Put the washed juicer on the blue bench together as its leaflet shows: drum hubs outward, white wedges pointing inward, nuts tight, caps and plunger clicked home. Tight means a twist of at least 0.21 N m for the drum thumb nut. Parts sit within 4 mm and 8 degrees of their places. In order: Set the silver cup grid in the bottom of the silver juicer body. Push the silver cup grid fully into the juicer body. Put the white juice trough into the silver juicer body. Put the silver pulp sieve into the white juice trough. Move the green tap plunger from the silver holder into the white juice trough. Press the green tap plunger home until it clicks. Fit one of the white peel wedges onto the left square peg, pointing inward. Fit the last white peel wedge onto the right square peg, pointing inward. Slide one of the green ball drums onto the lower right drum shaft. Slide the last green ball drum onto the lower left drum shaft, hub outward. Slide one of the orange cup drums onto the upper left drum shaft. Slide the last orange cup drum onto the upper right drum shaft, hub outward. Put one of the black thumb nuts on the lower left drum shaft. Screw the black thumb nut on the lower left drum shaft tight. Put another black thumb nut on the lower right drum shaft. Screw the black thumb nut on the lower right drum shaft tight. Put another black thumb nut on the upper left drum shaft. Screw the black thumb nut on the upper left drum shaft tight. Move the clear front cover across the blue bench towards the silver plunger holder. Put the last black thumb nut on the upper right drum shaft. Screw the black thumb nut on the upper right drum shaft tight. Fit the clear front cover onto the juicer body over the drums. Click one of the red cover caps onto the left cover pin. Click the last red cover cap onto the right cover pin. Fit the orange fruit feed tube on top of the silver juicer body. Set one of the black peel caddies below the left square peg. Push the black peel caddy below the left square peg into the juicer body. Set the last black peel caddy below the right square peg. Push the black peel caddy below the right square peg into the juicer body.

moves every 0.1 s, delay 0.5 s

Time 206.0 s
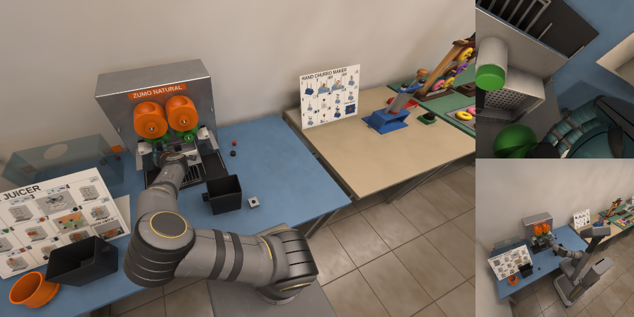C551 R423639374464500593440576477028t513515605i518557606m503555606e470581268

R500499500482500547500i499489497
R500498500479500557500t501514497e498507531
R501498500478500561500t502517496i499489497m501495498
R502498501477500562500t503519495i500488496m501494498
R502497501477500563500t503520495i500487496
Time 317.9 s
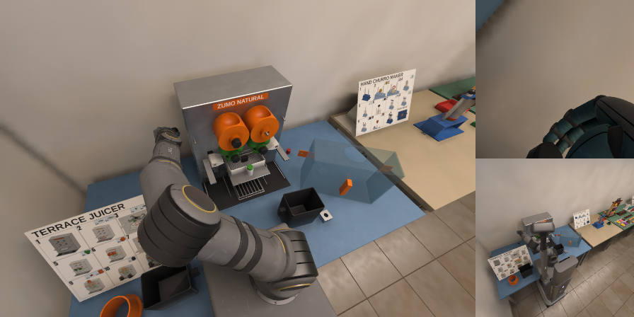C551 R437626382525551582404502528026t513519604i518557605m504557605e480567275

B454500502
B463499502
B474499501
B487500500
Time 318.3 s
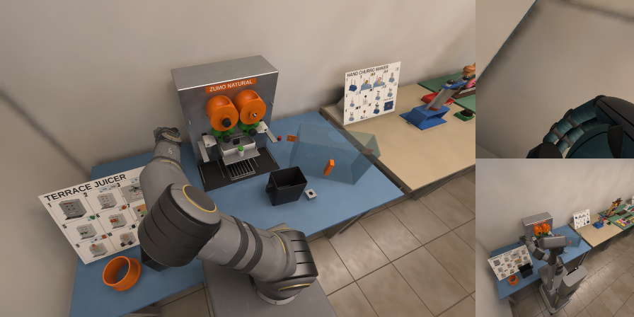C551 R437625382525551582404502528026t513519604i518557605m504557605e480567276

hold
hold
hold
hold
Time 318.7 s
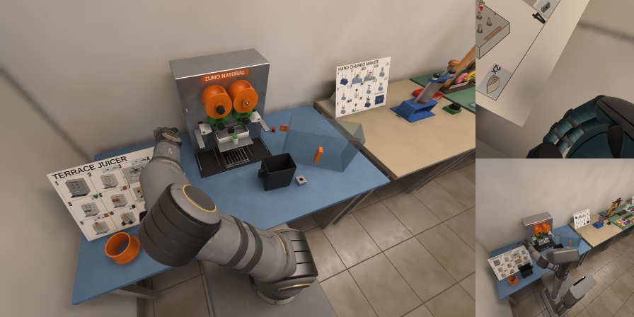C551 R437625382525551582404502528026t513519604i518557605m504557605e480567275

hold
hold
R509484507511497498500
R517468513522494495500
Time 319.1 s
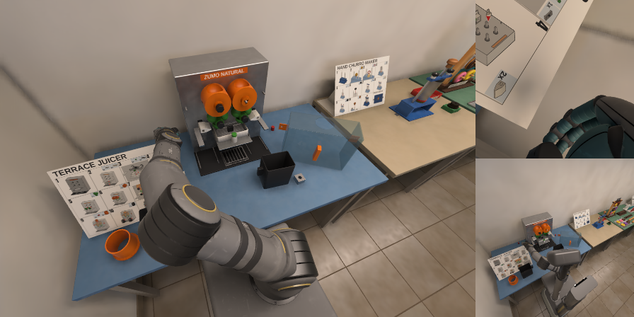C551 R437626382525551582404502528026t513519604i518557605m504557605e481567272

R525455518531491493500
R528449521534490493500
R533447524535488493500t500507499i500496500
R537447526535486493500t500508499m500497500
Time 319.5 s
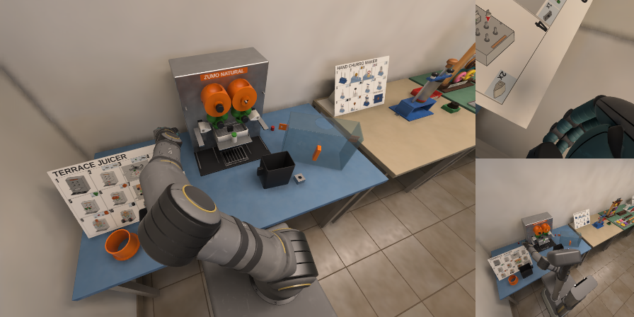C551 R437625382525551582404502528026t513519604i518557605m504557605e481567273

R545448528533484493500i500495499
R552450530530482493500
R561454530525481494500
R568460529519480495500t500508498m500497499
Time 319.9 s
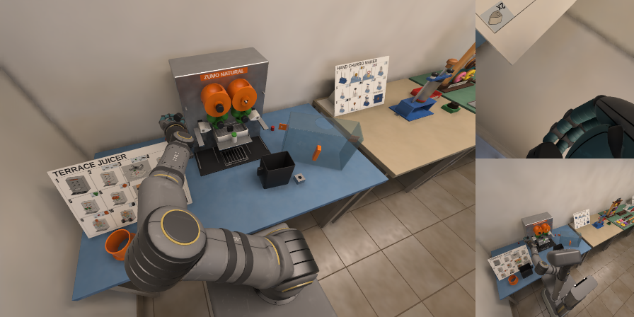C551 R445611389519520596402501519026t513519604i518557605m504557605e476573266

R574469527512479499500e528496575
R579478524504478502500e539497578
R582493519496477505500e549500576
R583506514490478509500e557504571
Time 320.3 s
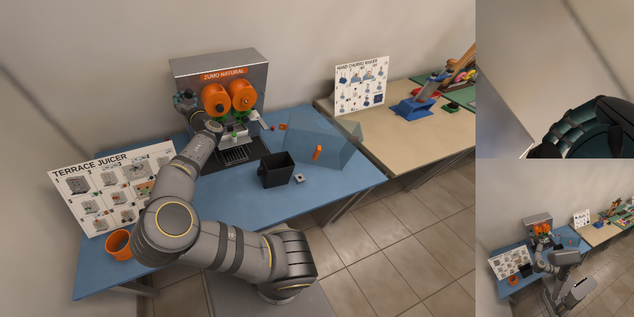C551 R458592398501484599400505502025t513519605i519557605m503557606e472578273

R579523508484482513500e555509560
R570538503481486515500
R555553498479491515500
R540563497480494514500
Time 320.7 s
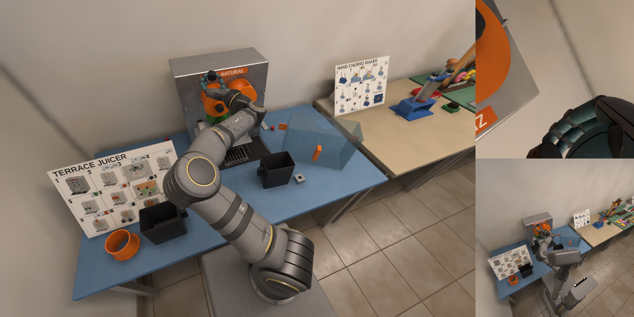C551 R481582406478472593402507479025t513520604i519557605m503558606e479577296

R521566500483496511500
R506561504487497508500
R499542505491498505500
R498523503
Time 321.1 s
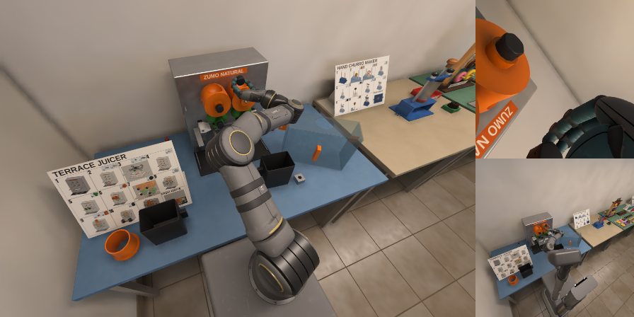C551 R504591409463484591409488461025t513520604i519557605m503558606e495579317

R499508501498500500500
Rt500505499i499497499
hold
hold
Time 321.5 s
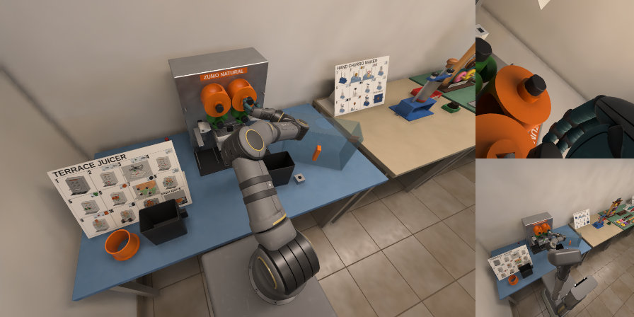C551 R511612409459496591413470460025t513520604i519557605m503558606e503587326

hold
hold
hold
hold
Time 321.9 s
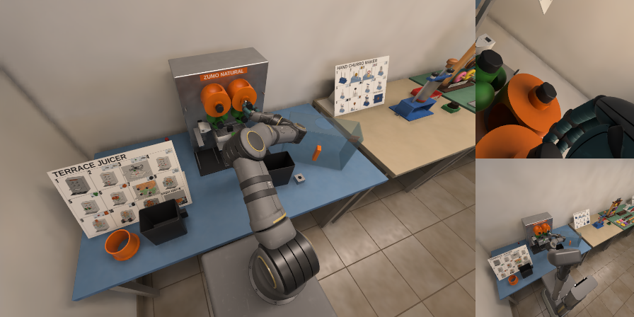C551 R511616410459498591414468460025t513519604i518557605m503557606e504589327

R498499503
R497499505
R496499506
R497499506
R498499505
R499499505
R499500504
R499500504
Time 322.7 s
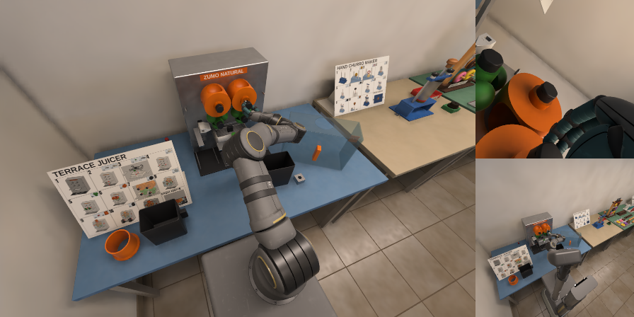C551 R510616410459498591414468460025t513519604i518557605m503557605e504589327

R499500504
R499500504
hold
hold
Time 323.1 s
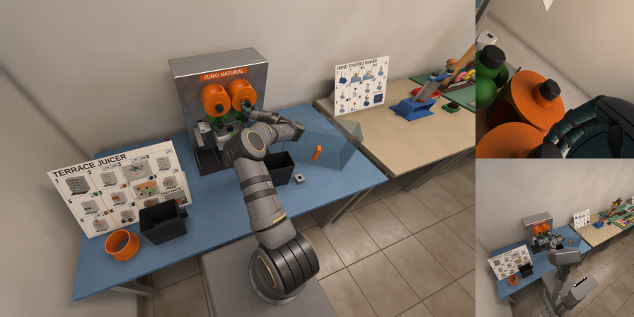C551 R509615412459498591414468460025t513519604i518557605m503557605e504590328

hold
Rt500504499i500498500m500498499
Rt500501500i500499500m500499500
Rt500499500i500501500m500501500
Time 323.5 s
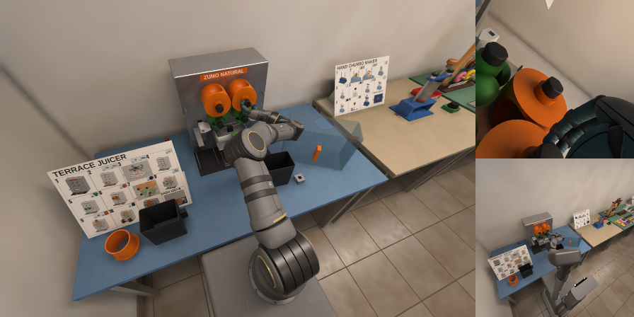C551 R509616413459498591414468461025t513519604i518557605m503557605e505590328

Rt500499500m500502500
Rt500498500i500502500m500502500
Rt500498500i500503500m500503500
R500499500t500496500i500505500m500504500
Rt500497500m500505500
Ri500503500
Ri500502500
R500500500502501497500
R500499500507504480500e485501494
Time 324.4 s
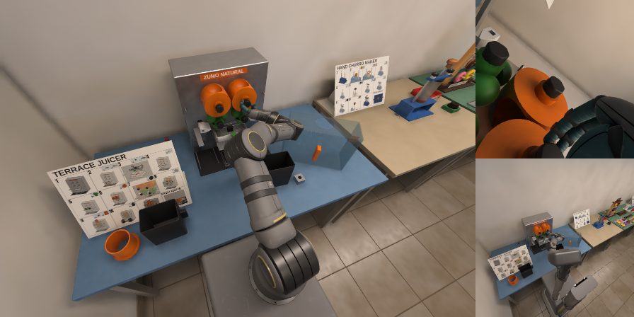C551 R509616414459498591414468461030t513517604i518559605m503560606e505590328

R500499499514507460500
R501498499520507445500
R501498499523504438500e462515485
R501499500523502436500
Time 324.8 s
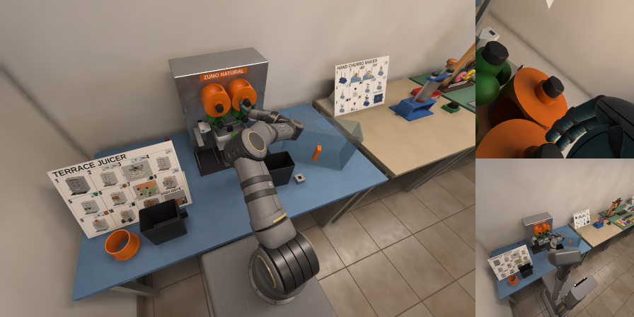C551 R509615414459498591414468461037t512514604i518563605m503565606e505590328

R500499501523500436500
R500498501524500436500e463534481
R501498500524500436500
R501499500524500436500e466550476
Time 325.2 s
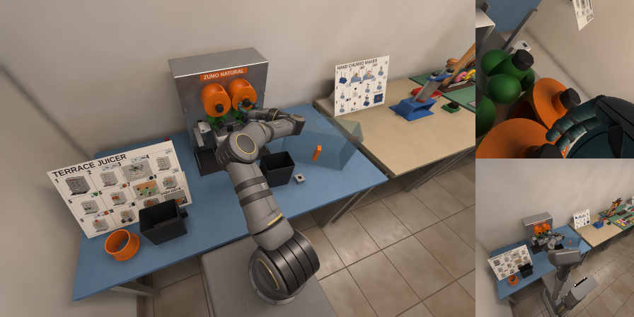C551 R509616414464500593407505464038t512514604i518564605m503565606e498591325

R500499500524500436500
R500499501524500436500
R500498500523500439500e480549470
R500498500516500456500
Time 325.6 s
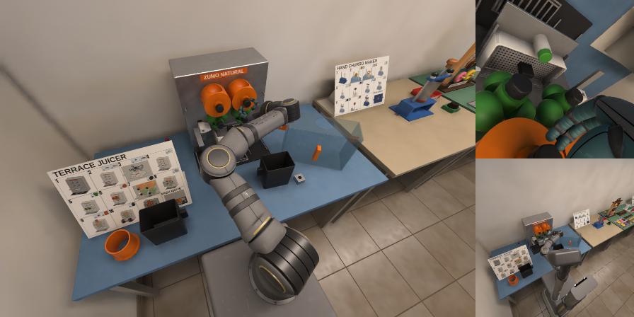C551 R510616414465500594437574476038t512514604i518564605m503565606e486599320

R500499500509500476500e492515485
R501500500
hold
hold
